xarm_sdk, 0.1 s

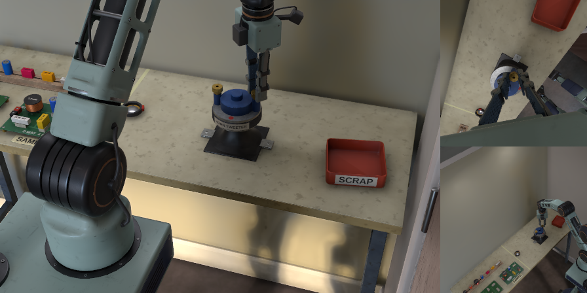R 567 -125 158, 1 -1 -100, -73 -68 0, 23. Base. Camera -527 -402 944, 72 24 -64, 30 -95 -2
arm.set_servo_cartesian([567.4, -124.9, 158.2, 180.0, -0.5, -47.1])
arm.set_gripper_position(141)
base.move(0.0, 0.0, 0.0)

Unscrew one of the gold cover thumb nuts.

arm.set_servo_cartesian([564.3, -123.1, 158.2, 179.8, 0.2, -17.6])
arm.set_gripper_position(95)
base.move(-0.1, 0.0, 0.0)
